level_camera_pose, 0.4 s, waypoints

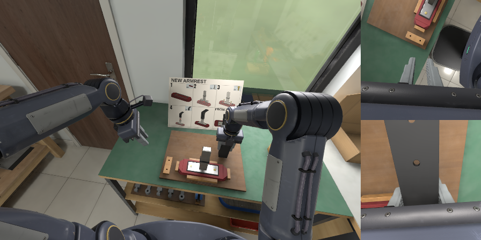R 222 642 437, 0 100 -2, 99 0 -16, 48. L -128 437 334, 31 95 6, 19 0 -98, 21. Base. Camera 719, 0 71 70, 100 0 0
R556661359500600498599500484048 L468609333531595506519500402021 B500500500

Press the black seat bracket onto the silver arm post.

R556660359500600499599500484038
